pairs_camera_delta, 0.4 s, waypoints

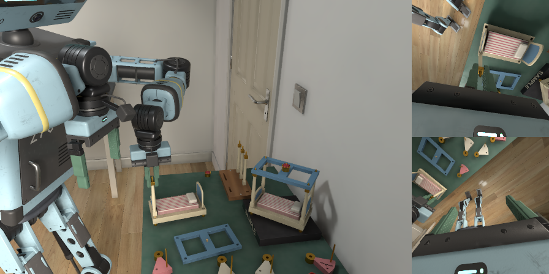R -216 61 657, -1 91 42, -24 40 -88, 110. L -160 135 958, -1 91 42, 96 -11 26, 12. Base. Camera 1496, 1 -90 -43

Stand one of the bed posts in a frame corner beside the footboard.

R: position x=+0 y=+0 z=+0 rotation rx=+0.3 ry=-0.2 rz=+0.3 | L: position x=+0 y=+14 z=+7 rotation rx=+0.2 ry=+0.3 rz=-0.5 grip=-5 | base forward=+0 left=+0 turn_left=+0.0
